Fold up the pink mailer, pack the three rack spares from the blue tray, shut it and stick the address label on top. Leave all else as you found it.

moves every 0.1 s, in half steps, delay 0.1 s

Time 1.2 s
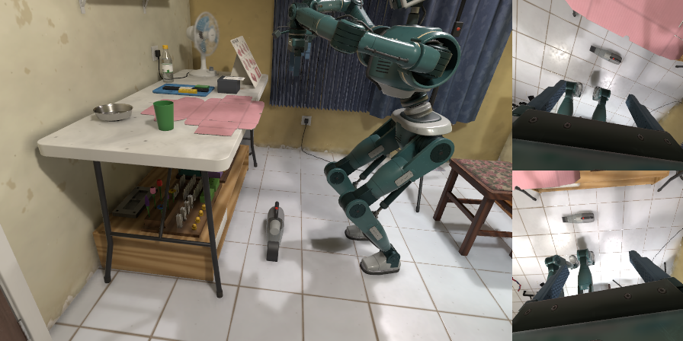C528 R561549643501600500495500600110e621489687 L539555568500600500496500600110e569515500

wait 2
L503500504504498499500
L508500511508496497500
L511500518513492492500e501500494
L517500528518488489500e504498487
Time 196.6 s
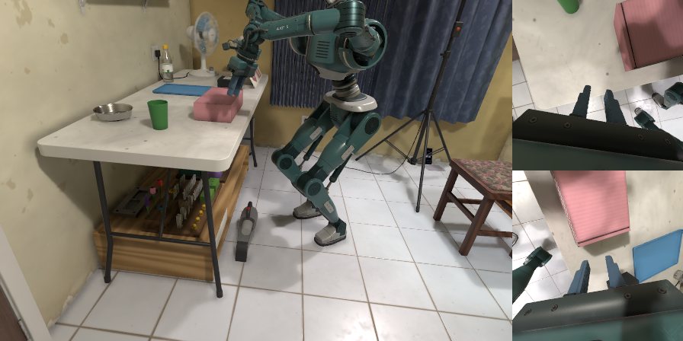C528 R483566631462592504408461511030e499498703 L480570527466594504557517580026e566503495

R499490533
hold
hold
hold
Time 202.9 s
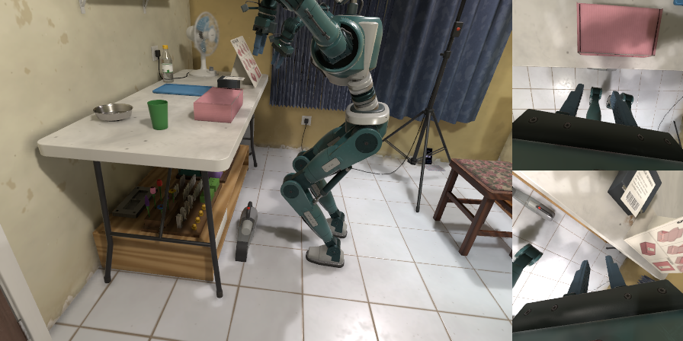C528 R527565669471591531438458566030e587499712 L502538563480598506532501595050e522487485

hold
hold
R487508511505492509500
R471516520511482520500
R450524533517472532500
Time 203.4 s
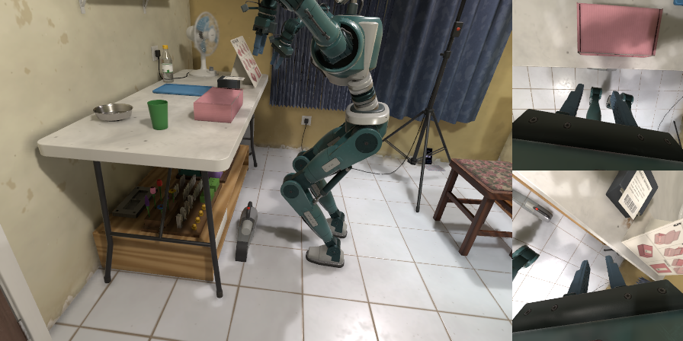C528 R524566671463587532438451561030e588501713 L502538563480598506532501595050e522487485

R433530541519464540500
R436532542522460543500e552574530
R446532541524458547500e564590523
R453530538524458547500e570582515
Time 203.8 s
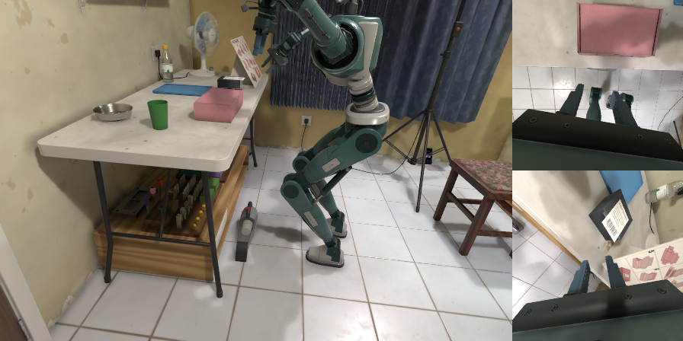C528 R511573680430566528443425534030e598516718 L502538563480598506532500595050e522487485

R453528536524460547500e564570511
R450532533522462543500
R450540529521466537500
R458542520514476525500
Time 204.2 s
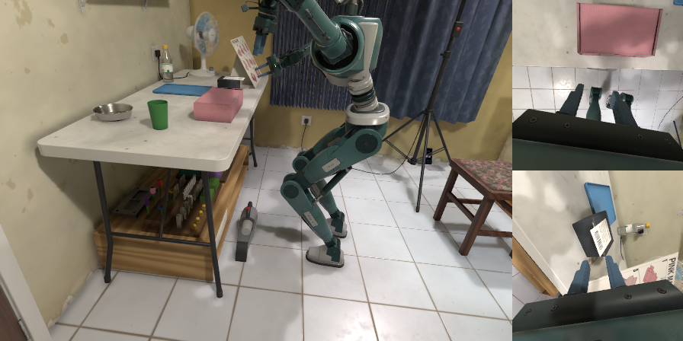C528 R500580686408537514464407508030e606527719 L502538563480598506532500595050e522487485

R470538510506486513500
R482520504502494506500
hold
hold
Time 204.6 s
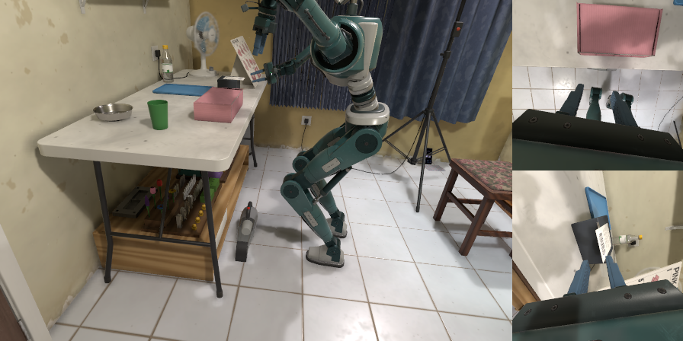C528 R496585687405531509470405503030e602530719 L502538563480598506532501595050e522487485

R500500500
R496500501
R478500505
R457502510
R443502512500502500500
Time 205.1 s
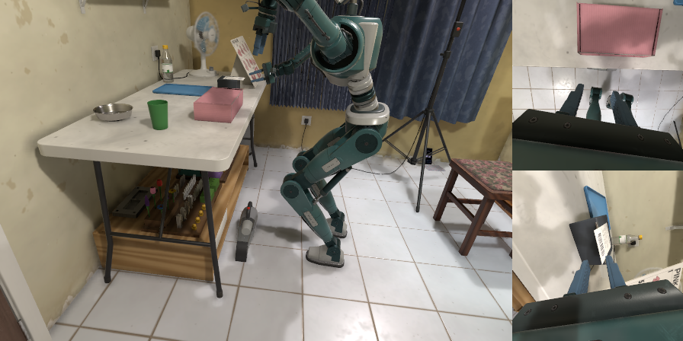C528 R493585688405531509469405503030e601530719 L502538563480598506532501595050e522487485

R440500511
R452500507
R468500504e468496493
R484500503
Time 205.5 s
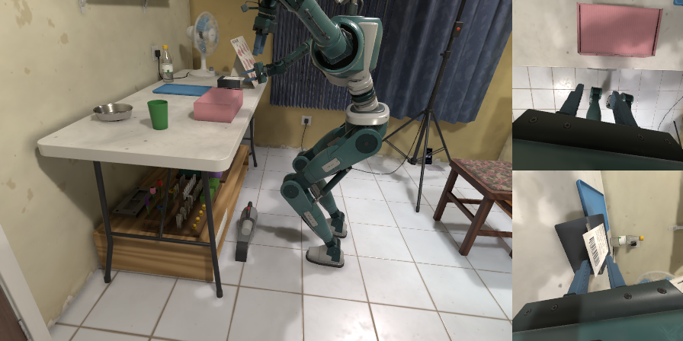C528 R481585690405531510469405503030e590530717 L502538563480598506532501595050e522487485

hold
hold
R502500499500500500470
hold
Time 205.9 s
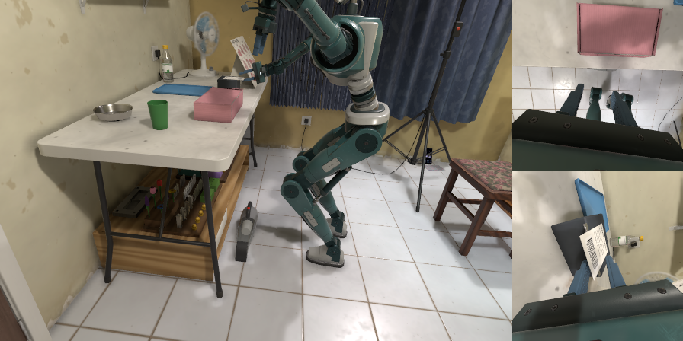C528 R481585691405531510469405503026e589530717 L502538563480598506532501595050e522487485

R500500500
hold
hold
hold
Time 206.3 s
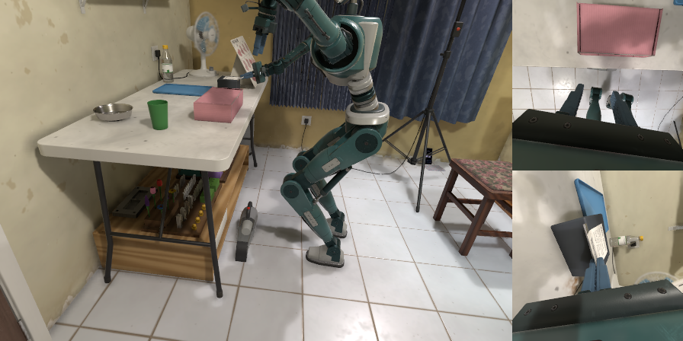C528 R481585691405530510470405503000e589530717 L502538563480598506532501595050e522487485

hold
hold
R502494499
R504484499
R506466498
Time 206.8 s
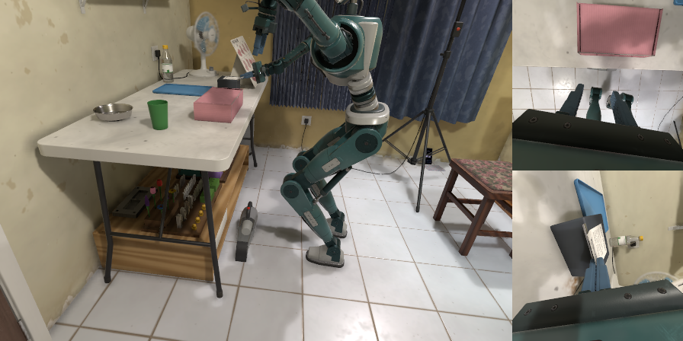C528 R481584691405531510470405503000e590529717 L501538563480598506532501595050e522487485

R508454499
R506442500
R506440500
R506448498
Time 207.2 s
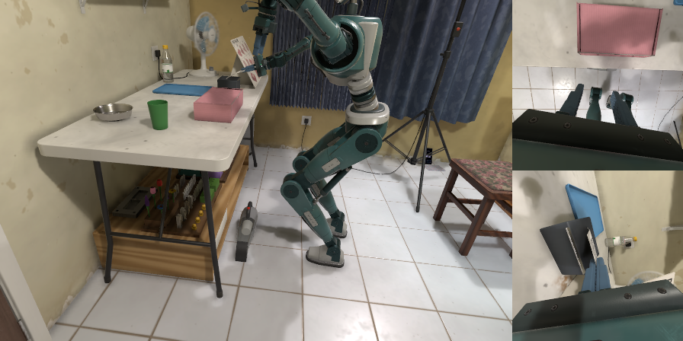C528 R482572690405531510469405503000e595525718 L502538563480598506532501595050e522487485

R504462499
R502478499
Re500490500
hold
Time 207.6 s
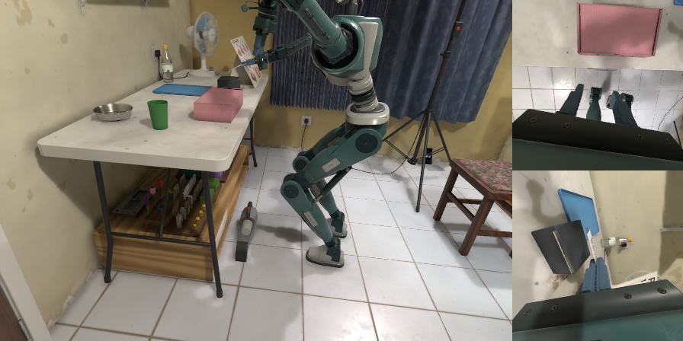C528 R483567690405531510469405503000e596522718 L502538563480598506532501595050e522486485

hold
hold
hold
R498500480 L487506500501510504460
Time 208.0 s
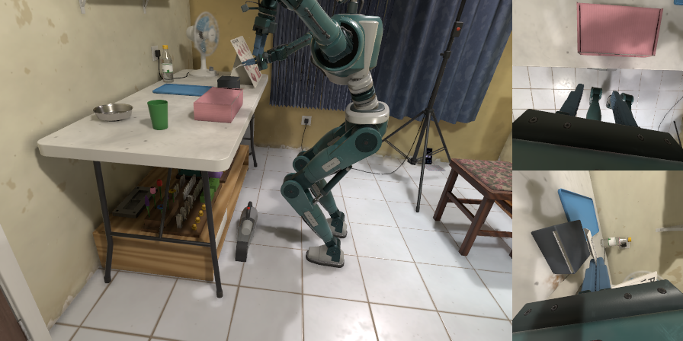C528 R483567690405531510469405503000e596522718 L502538563480598506532501595050e522486485

R496500455 L472514498503522510460
R493498427 L452524495503538516460
R493498406e434494486 L439532494504548520461
R493500393e414494473 L434534496505552523500
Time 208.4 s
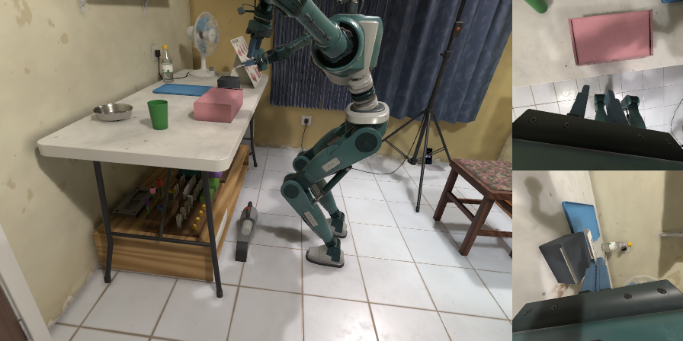C528 R482567676405531510469405503000e587521716 L493543562473595514555503584021e521494481

R491498389500502500500e407498467 L431534495507554523500
R492496391e404502457 L434534496505556523500
R492500391e407504452 L434534496505554523500
R493498393e408504444 L434532496506554525500
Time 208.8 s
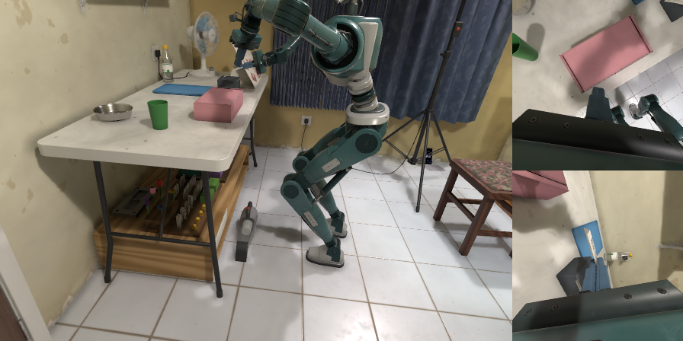C528 R480567656405531511469405503000e571521711 L480550562468590529580509560000e522503476

R493500393e413510438 L433536494506556525500
R493498393e416512428 L436536496505558523500
R493498393e420514421 L438534497505556523500
R492496391e426512415 L438532497507554523500
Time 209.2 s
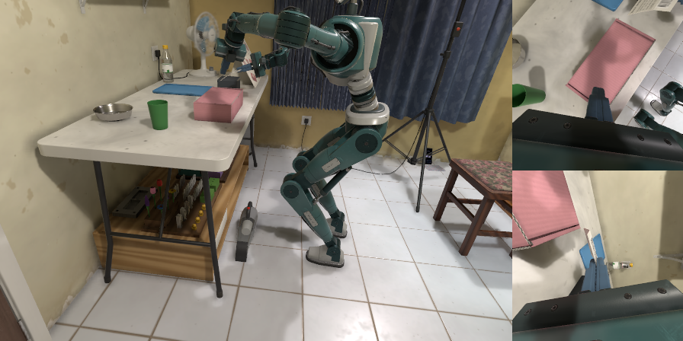C528 R479566633405531511470405503000e552523697 L466557561469583546595522524000e523511472

R494498391e432512408 L440532496507552523500
R494500391499500498500e442514405 L453526496504542520500
R493496393e450512403 L468516498502530514500
R493496395 L483506499502516508500e490506508
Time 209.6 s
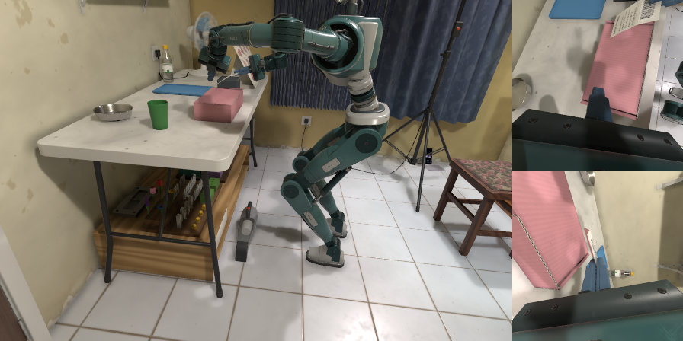C528 R477566610406531511469405503000e538526678 L455563560475577559593535493000e521515473

R493498401 L494502500e495498504
R495498420498500501500
R498502442
R498498469
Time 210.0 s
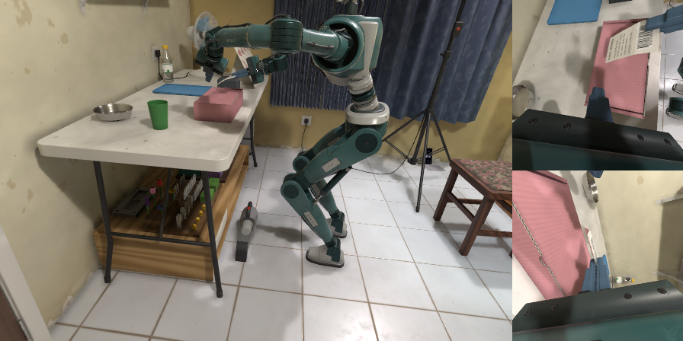C528 R476565591406531512469405504000e530528659 L454564560477576561592537489000e520515474

hold
R500500500
hold
R498504501
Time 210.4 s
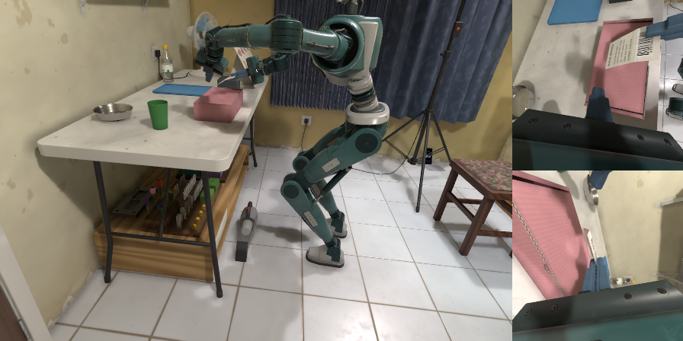C528 R476565588406531511469405504000e530529655 L454564560477576561592537489000e520515474

R489518499
R479534500
R479548500500502500500
R485554499 L499502503
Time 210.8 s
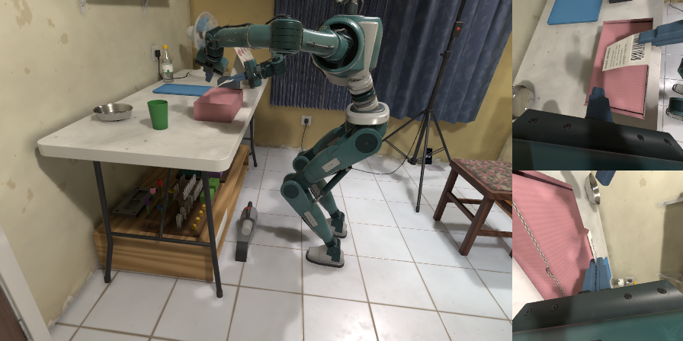C528 R473570588406531512469405504000e530531654 L454564560476576561592537489000e520515474

R495550497 L499508521
R504544499 L498518545
R506534500 L495528569
R504522501 L492534585e448486559
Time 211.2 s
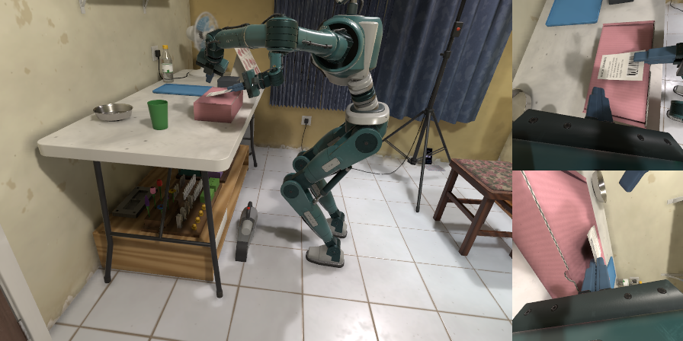C528 R472581588406531512469405504000e530538652 L453568569477576561592537489000e514514479

R503510501 L491538595e443484571
L491536595
L494530578
L496522554500500500500
